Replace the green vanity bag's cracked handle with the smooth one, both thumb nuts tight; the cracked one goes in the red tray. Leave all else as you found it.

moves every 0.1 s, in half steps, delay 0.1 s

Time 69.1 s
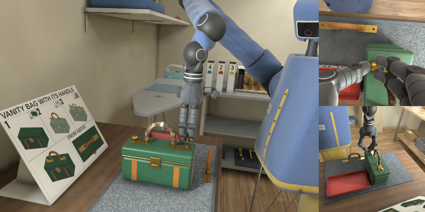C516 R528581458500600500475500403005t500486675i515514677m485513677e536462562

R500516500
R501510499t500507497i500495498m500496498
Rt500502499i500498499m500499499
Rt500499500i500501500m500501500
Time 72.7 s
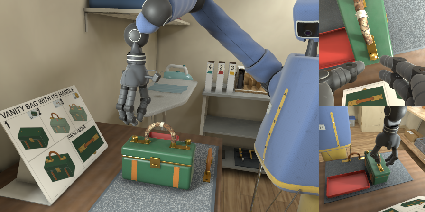C516 R483571459501600500449500414027t500475676i515524678m485524678e535463555

R504520499
hold
hold
hold
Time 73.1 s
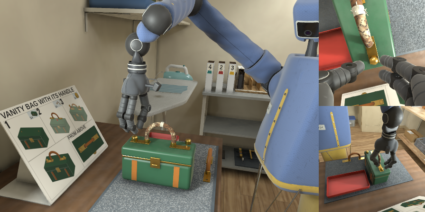C516 R483576459500600500448500415027t500475676i515524678m485524678e533466556

R500512494
R497526492
R499532493500498500500
R501528496
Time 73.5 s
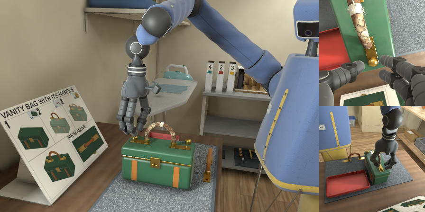C516 R483579459500600500448500415027t500475676i515524678m485524678e531468556

R503520497
R501514499
hold
hold
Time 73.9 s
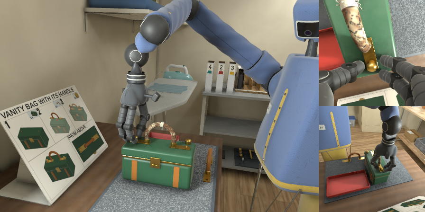C516 R483584458500600500449500414027t500475676i515524678m485524678e529471555

hold
R501500499
R501502499
hold
Rt500499501
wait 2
R503496497500508500500e501498496
R504490499500518500500t500503500i500497500m500496500
